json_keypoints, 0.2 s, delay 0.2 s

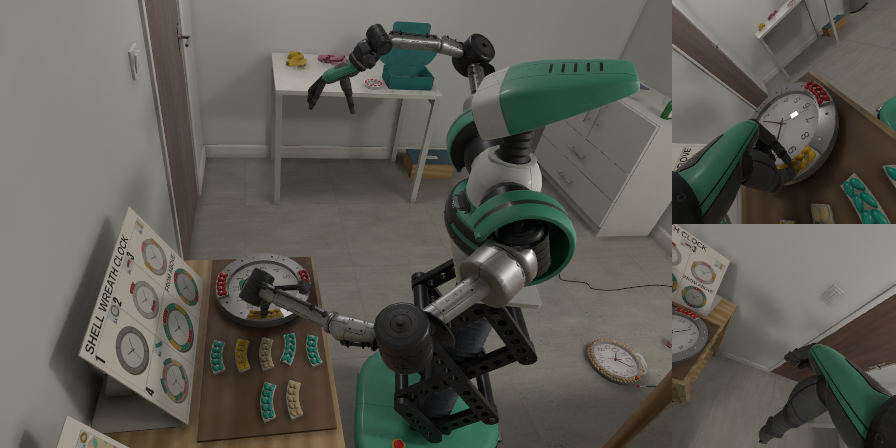R 438 -310 411, 0 0 -100, 100 0 0, 96, tips 15 -12 123, 21 106 124, 4 106 125, -13 107 122, -28 104 102. L 534 153 60, 0 -2 -100, -24 97 -2, 0, tips 15 -34 125, 17 -53 124, 6 -44 74, -10 -40 66, -21 -39 60. Base. Camera 369 909 955, 1 -79 -62, -99 -9 10
{"right": {"points": [438.1, -309.9, 530.6, 380.1, -309.9, 410.6, 496.1, -309.8, 410.6], "thumb": [14.9, -12.0, 123.1], "index": [21.1, 105.6, 124.2], "middle": [3.9, 106.3, 125.3], "ring": [-12.6, 106.7, 121.6], "little": [-28.2, 104.4, 102.2]}, "left": {"points": [534.8, 155.5, 180.2, 531.9, 163.1, 60.1, 536.7, 143.7, 60.4], "thumb": [15.0, -33.8, 124.9], "index": [16.6, -52.7, 124.2], "middle": [6.5, -43.7, 74.4], "ring": [-9.9, -40.0, 65.6], "little": [-21.1, -38.7, 59.7]}, "base": [0.0, 0.0, 0.000]}

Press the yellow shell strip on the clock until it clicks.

{"right": {"points": [442.0, -308.9, 530.0, 383.6, -308.9, 410.2, 499.6, -308.9, 409.8]}, "left": {"points": [536.6, 156.5, 178.6, 533.4, 164.2, 58.5, 538.2, 144.8, 58.8], "thumb": [15.1, -38.3, 123.9], "index": [15.7, -57.9, 125.7], "middle": [6.5, -43.7, 74.5], "ring": [-10.0, -40.0, 65.7], "little": [-20.7, -38.9, 59.9]}, "base": [0.0, 0.1, 0.000]}
